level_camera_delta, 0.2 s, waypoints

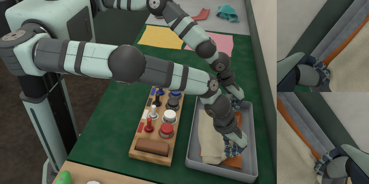R 286 641 449, -13 99 3, 95 13 -27, 0, tips 16 38 104, 18 49 106, 4 35 102, -11 38 102. L 341 641 638, -13 99 3, -95 -13 27, 0, tips 19 -44 100, 18 -53 106, 4 -33 102, -11 -38 102. Base. Camera 681, 0 66 75, 100 1 0

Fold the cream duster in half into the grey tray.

R508504498500501500500t499514494i499485494m500502501r500500500 L508504497500500500500t495496498i499513496m500500500r500500500 B500500500
